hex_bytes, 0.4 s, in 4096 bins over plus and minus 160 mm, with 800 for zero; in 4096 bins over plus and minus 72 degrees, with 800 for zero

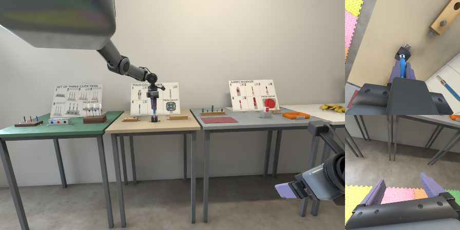R 300 258 355, 7 65 76, 94 -30 17, 94. L -140 235 1211, 0 100 0, -44 0 90, 15. Base. Camera 340, -1 24 97, 100 2 0

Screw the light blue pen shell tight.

8008008008008008000008008008008017FE807ADB800800800
